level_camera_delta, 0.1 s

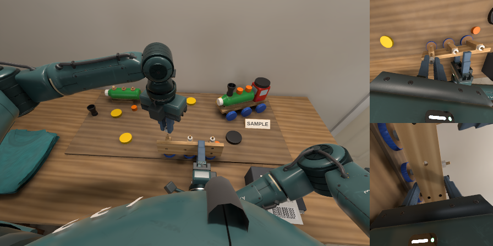R 50 467 293, 6 -1 100, 0 -100 -1, 59. L -53 385 320, 1 100 1, 90 0 -43, 13. Base. Head 10 49. Camera 529, 0 75 66, 100 0 0

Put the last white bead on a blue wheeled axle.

R500500500500500500490 L500506499500500500487 B500500500 E499500
